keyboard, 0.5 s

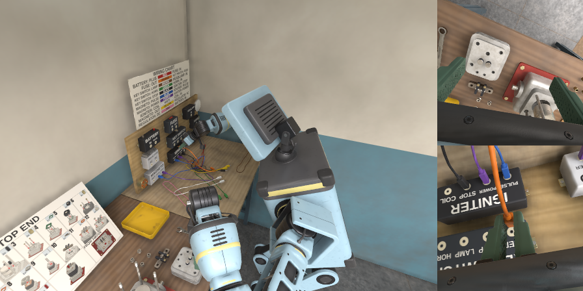R -200 714 1151, -63 74 24, -37 -1 -93, 11. L -25 642 427, 0 100 0, -20 0 -98, 110. Base. Camera 870, 2 52 85, 100 -4 0

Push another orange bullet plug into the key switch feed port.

R> a8 r6 w10 i1 j1 x11
